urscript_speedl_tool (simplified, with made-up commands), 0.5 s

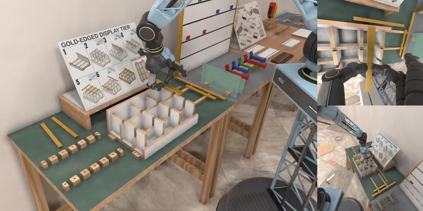R 42 564 1028, 23 94 24, 65 -33 68, 9, tips 0 -18 158, 30 102 174, 0 14 160, -30 95 177. Base. Camera 768, 2 55 84, 100 -3 0

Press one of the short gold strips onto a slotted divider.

speedl(in_tool([-0.007, -0.057, 0.134, 0.00, 0.00, 0.00]), a=5)
rq_move(255)
set_thumb([0.000, 0.000, 0.000])
set_index([0.000, 0.000, 0.000])
set_middle([0.000, 0.000, 0.000])
set_ring([0.000, 0.000, 0.000])
set_base([0.000, 0.000, 0.000])
